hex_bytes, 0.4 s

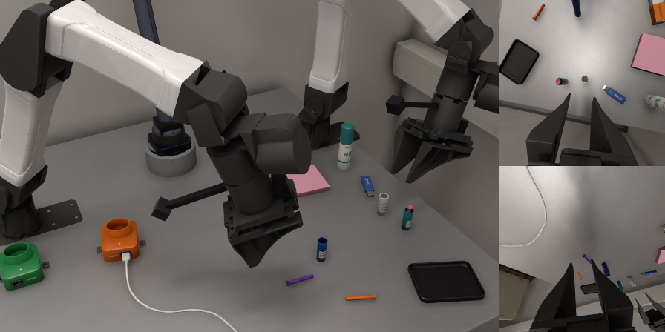R -2 568 575, 35 93 4, -7 -2 100, 32. L 263 569 770, -27 91 -31, -42 18 89, 38. Camera 1495, 0 58 81, 100 1 0

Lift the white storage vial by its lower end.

59C8559D573E87D434A1F7ED86285B7C68AE5598C6
